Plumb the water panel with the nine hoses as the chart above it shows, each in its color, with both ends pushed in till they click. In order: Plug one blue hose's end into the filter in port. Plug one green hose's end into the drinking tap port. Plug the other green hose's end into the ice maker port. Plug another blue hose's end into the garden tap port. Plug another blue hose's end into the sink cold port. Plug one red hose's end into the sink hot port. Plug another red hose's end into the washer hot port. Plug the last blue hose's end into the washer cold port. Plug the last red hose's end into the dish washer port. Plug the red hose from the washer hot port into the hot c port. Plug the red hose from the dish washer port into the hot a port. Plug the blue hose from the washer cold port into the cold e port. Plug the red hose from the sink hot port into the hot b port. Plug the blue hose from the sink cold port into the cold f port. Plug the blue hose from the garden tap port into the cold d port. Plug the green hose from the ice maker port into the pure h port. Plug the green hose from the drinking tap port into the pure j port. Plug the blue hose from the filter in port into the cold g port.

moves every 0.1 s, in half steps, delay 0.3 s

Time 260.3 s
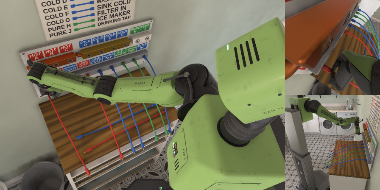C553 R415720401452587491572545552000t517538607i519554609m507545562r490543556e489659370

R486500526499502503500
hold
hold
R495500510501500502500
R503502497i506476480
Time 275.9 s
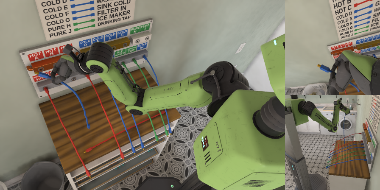C553 R443645364435566462472526592000t517537606i519553609m507546562r490543555e518671367

R552500384477480513500
R566510395470484511500
R573524414466492506500
R567554455464508494500
R556584497463526481500
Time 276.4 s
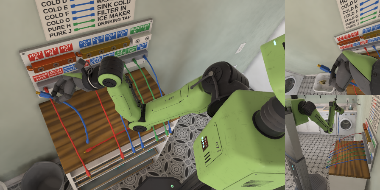C553 R452645339437552441455537581000t517537607i519553609m507546562r490543555e526680345

R544592529463540475500
R537586550468548475500
R533576562473552478500t504524483i505478481
R531568569475554479500t504522486i505479484
R531562574479556482500t504524483i505478481
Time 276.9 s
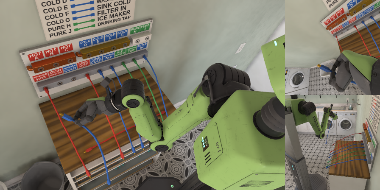C553 R468662334429538441476567571000t516537607i519553609m507546562r490543555e548691343

R529558581482558485500t505526481i506476479
R521562588490556484500t505524482i506477480
R508568593497550480500t504521486i505480484
R484572591504538475500t504518489i504482487
R462574588511526471500t504521487i505480485
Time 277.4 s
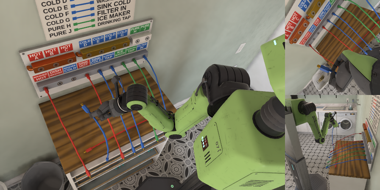C553 R475680355413542474521580556000t516537607i519553609m507546562r490543555e562692361

R447572583514514467500t504523484i505478482
R440568581511508464500t505525482i506476480
R439562577507506461500t505526480i506476478
R442556574504502463500t505526481
R448548568502498463500
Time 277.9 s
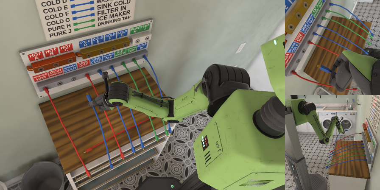C553 R468700380423563500554566551000t516537607i519553609m507546562r490543555e552687373

R454542561498498465500
R462536558495498468500
R468530558494496470500
R474522558494498479500
R479516554495500487500
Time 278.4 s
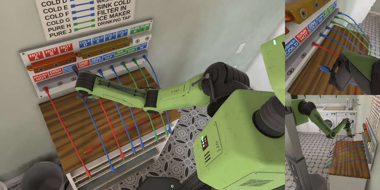C553 R455715398448585501574544551000t516538607i519553609m507546562r490543555e530676376

R485512546
R489506534500500500500
R493502517
Rt505524482i506477480
Rt504520486i505480484m500500499r500501499
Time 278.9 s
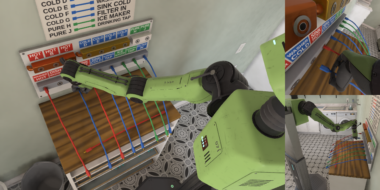C553 R449721412461592496579536551000t516538607i519553609m507546562r490543555e518665379

Rt503516490i504484488m500500498
Rt503513492i503486490m500500499
hold
R500500500m500500501r500500501
R501500502
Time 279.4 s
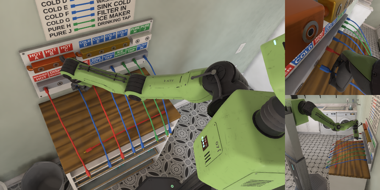C553 R448721413460592497578536551000t516537607i519553609m507546561r490544555e517664379

hold
Rr500499500
Rm500499501
hold
hold
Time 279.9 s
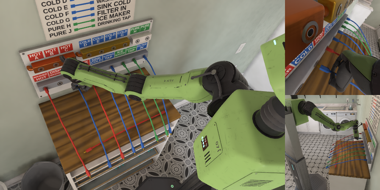C553 R448721414460592497578536551000t517537607i519553609m507546562r490544555e518664379

R504498499
R508498499502500499500
R507500502
R501500504
R498500505
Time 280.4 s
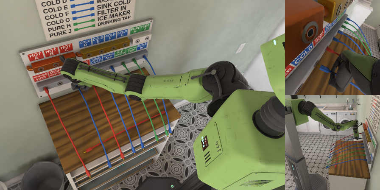C553 R449721414460592497578536551000t517537607i519553609m507545563r490543555e518665380

R496498506
R494498506
R495498508
R495500508500500500500
R495500510
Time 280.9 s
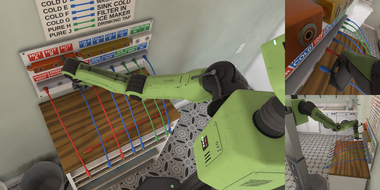C553 R449721415460592497578535551000t517537607i519553609m507545563r490543555e518664380

R493498511500500500500
R491496512t503516490i503484488
Rt503519488i504482486
R495500508501500502500t504521487i505480484
Rt504523485i505478482
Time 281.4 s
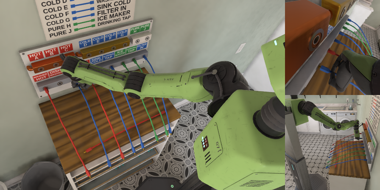C553 R448721417460592497578536551000t517537607i519553609m507545563r490543555e516661381

Rt505525482i506477479
Rt505526481i506476478
R495502504
R492502507498500501500
R488500513
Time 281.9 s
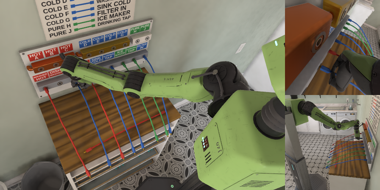C553 R447720417459591497578536551000t516537606i519553609m507545563r490543555e516662381

R484498521499500503500
R482494526499500503500
R480494528499500503500
R481494530
R484494527499500503500
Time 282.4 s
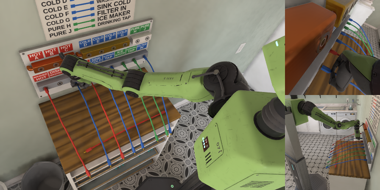C553 R446721418459591496578537551000t516538606i519553609m507545563r490543555e513659381

R484496527
R487500528
R487500528
hold
hold
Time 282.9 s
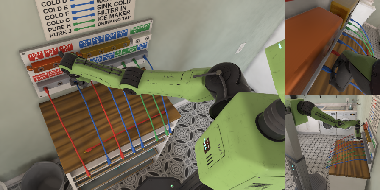C553 R445720419459591495577538551000t516538607i519553609m507545563r490543555e512656381

R493500511501502502500
R502500495502502499500i506476479
R502502495t504518487i504483485m500500503r500499503
Rt502504497i501498495m499499506r500499505
R500498500t501494500i499510499m499499510r500496507
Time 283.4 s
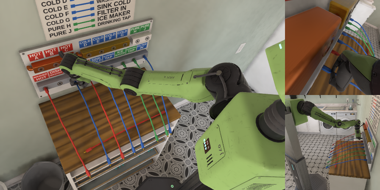C553 R445720418458591496578538551000t516538607i519553609m507545563r490543555e514660381

Rt501492501i498511499m500499508r500498507
R499500503t501491501i498511500m500500505r500499506
Rt500496500i499504500m500500502
hold
R501496497i500498500
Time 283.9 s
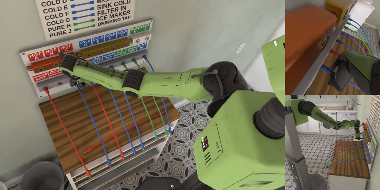C553 R446720418459591497578537550006t517532607i518563608m506543573r490540564e514660381

R506488498502500499500
R511478500503500497500i500499500
R516468503503500497500
R518462502503500497500
R520460501503500497500
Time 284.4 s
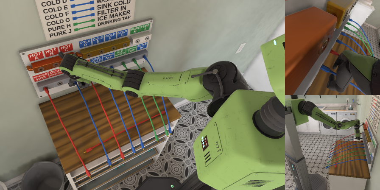C553 R446719418459591497578537551010t517529606i518564608m506543574r490540566e516661381

R515462501504500499500
R511478500
hold
R500500500499500498500
hold
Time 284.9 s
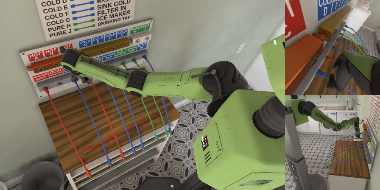C553 R451709419461592500579533552009t517529606i518564608m506543574r490540566e519663384

hold
R497492469499484503500i500499500
R493490439497466503500t500501500
R490504425497452503500
R487520424497442503500
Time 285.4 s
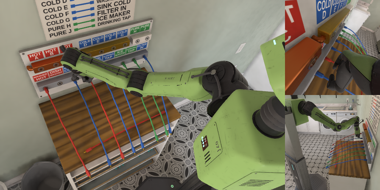C553 R451709418462592500579533553009t517529606i518564608m506543574r490540566e520664383

R487532424497438503500
R488536426498438505500
R493540428500438506500
R497542427502436506500
R504542428503436508500
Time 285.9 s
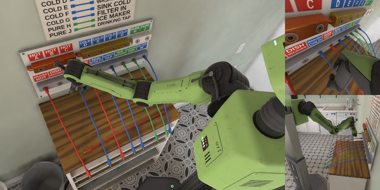C553 R448713398465591479544536582008t517530606i518564608m506543574r490540566e528675376

R508546429505438509500
R515550431508438510500
R521552435508438510500
R528556437510440511500
R535560438513440512500
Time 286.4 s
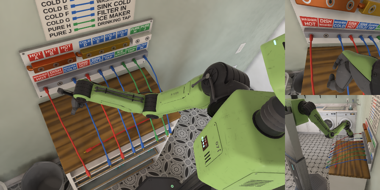C553 R450724379476590464488534593008t517530606i518564608m506543574r490540566e540684368

R542560438514440516500
R546560439517442517500
R556560444518444519500
R563560450519450519500
R561554469516464515500
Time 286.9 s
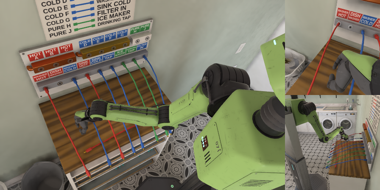C553 R459740363486593465436519574008t517530606i518564608m506543574r490540566e558692361

R553544487510478511500
R533526499
R511510500501498502500
hold
hold
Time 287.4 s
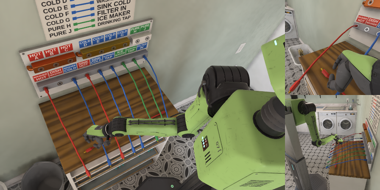C553 R474754355485595474413500550008t517530606i518564608m506543574r490540566e576693358

hold
hold
R499512498
R499526498
R499530498
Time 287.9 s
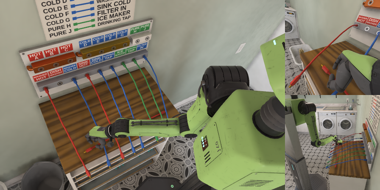C553 R474754355485595474413500549008t517530606i518564608m506543574r490540566e576693358

R497526499
R500520500500500500500
R500514500
R500508500
hold
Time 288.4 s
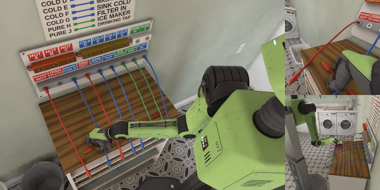C553 R474760354485595473413500549008t517530606i518564608m506543574r490540566e574694357

hold
Rt500503500i500496500
Rt500504500i501495500
hold
Rt500503500i501495500
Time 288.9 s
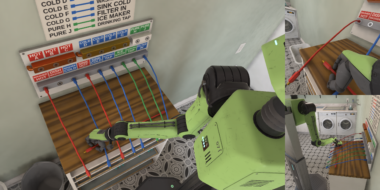C553 R474761354484595473413500549008t517531606i518563608m506543574r490540566e573694356

Rt500502501i500495501
Rt500502501
Rt500503500i500495500
Rt500504500i501494499
Rt500504500
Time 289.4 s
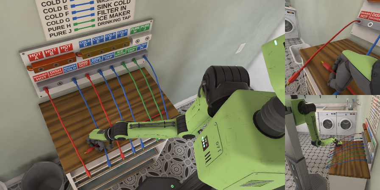C553 R473761354484595473413499549001t518534607i518557609m506543574r490540566e573694356

Rt501504498i501495497
Rt502514492i503487491m500500498r500500498
Rt503522485i505479483m500500497r500500497
R502504499t504524483i506478482m500500497r500500497
R504496499m500500497r500500497
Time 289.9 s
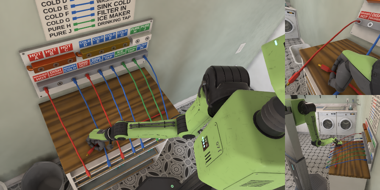C553 R474761354484595473413500549000t517536606i519554608m506543573r490540566e573694357

R504488499m500500497r500500497
R502474499t504522485i505479484m500500497r500500497
R500466500t503518489i504482488m500500497r500500497
R499458498t502514492i503485491m500500497r500501497
R499458498t502512494i503488493m500500497r500501497
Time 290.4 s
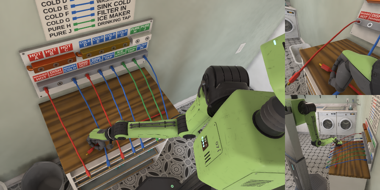C553 R474758354485595473413500549000t517537605i519553607m506543568r490540561e574694357

R500474500m500500497
R500492500i503487492r500501498
Rm500501498
Rr500501499
R499500498498502501500m500502499r500502499
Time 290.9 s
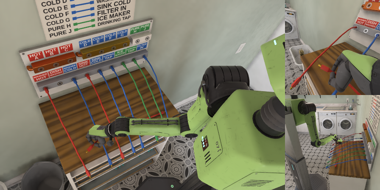C553 R474751354485595474413500550000t517537606i519553608m506543564r490541557e576693358

R495492498486516503500
R489482498470534506500
R485476499460546508500
R480476499458546509500t502514492i503486491
R472474499459544510500t503517490i504484489r500500501
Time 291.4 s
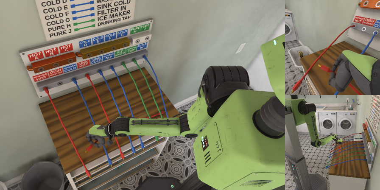C553 R472749354479592466420504560000t517536606i519553609m506545562r490544555e576693358

R461468497460542514500
R436458489468528522500t502513493i503487492
R412448479478514527500
R403438473488504526500
R406430474494500524500
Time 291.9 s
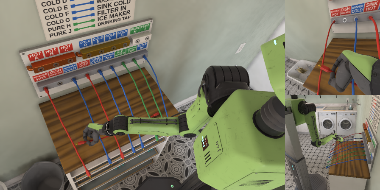C553 R462740352452571449445521581000t517537606i519553609m506546562r490544556e573694357

R411420477495500517500
R418414479493502511500
R425408480493502505500
R430402483
R440394486497502497500
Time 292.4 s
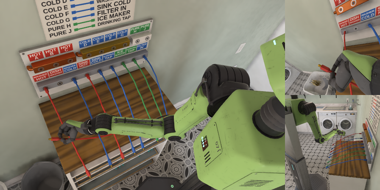C553 R436720345439557445443518580000t517536607i519553609m506546562r490544556e554692352

R450388486497502491500
R463382486497500486500
R473380489498500482500
R482390492498500482500
R490402495498502482500t502514492i503486491
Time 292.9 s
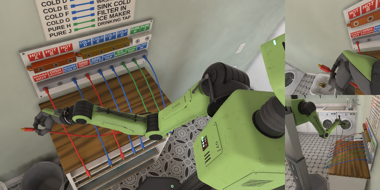C553 R421691341441558443445524580000t517536607i519553609m506546562r490544556e533684349

R499426498498502484500t503517490i504484489
R507440502500502487500t502513492i503487491r500500499
R515456507500502487500t502513493
R521466512500504489500
R516480509502502493500
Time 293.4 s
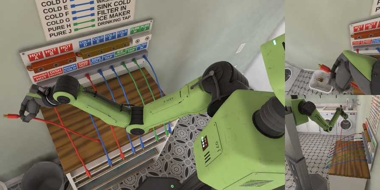C553 R420668340450565443451533581000t517536606i519553609m506546562r490544556e517673348

hold
hold
hold
R510490509499504498500
R520480520501506496500
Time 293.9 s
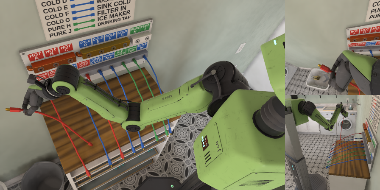C553 R423663342452568444454535582000t517536606i519553609m506546562r490544555e514671350

R524474525501508497500
R524474525501508497500
R524474525502508499500
R524474525501510502500
R532468529499512504500
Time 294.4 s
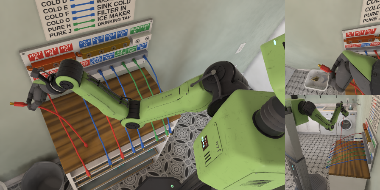C553 R428659347451569447459536584000t517536606i519553609m506546562r490544555e514670353

R541460530496516508500
R559448517487522517500t502514492i503486491r500500501
R574444499475528526500
R578462474463530526500
R573486455452526521500t503517490i504484489
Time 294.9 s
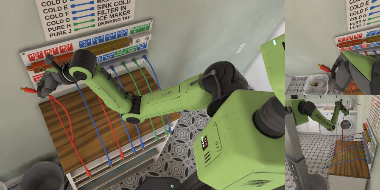C553 R437649354438563452469536588000t517536606i519553609m506546562r490544555e516671358

R565510451446526515500t503519488i504482486
R562526459444528510500t504522486i505480484
R554548474445530501500t504524484i505478482
R545568490449532495500t505525482i506477480
R531590508456536490500t504524483i505478481
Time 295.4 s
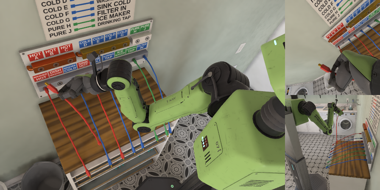C553 R455645345417529453482566572000t517537606i519553608m506546562r490544556e529682351

R520606525465536485500t503520487i504481486m500500499r500500499
R509614537477532483500t503516490i503485489m500500498r500501498
R503614544488526483500t502513493i502487492m500500499r500500499
R497608550497520480500t503514492i503486491
R491602557503516473500t503517489i503483488m500500501
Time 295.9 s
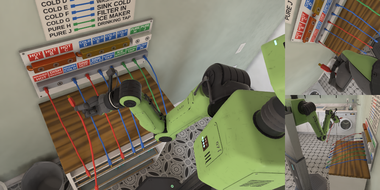C553 R463669349407523472508589546000t517537607i519553609m507546561r490544555e552691352

R475590566511514466500t503520487i504481485
R461574576515510459500t504522485i505480483r500500501
R454546578516508456500t504524483i505478481m500500501
R456522573513506459500t505526481i506476479
R474504546508504474500
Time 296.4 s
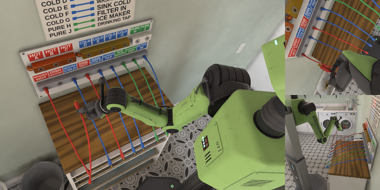C553 R458695366413548488537580547000t517537607i519553609m507546562r490544555e552690363

R493498515
Rt504524483i505477481
Rt504520487i505480485m500500499r500500499
Rt503516490i504484489m500500498r500501498
Rt503513492i503486491m500500499r500500499
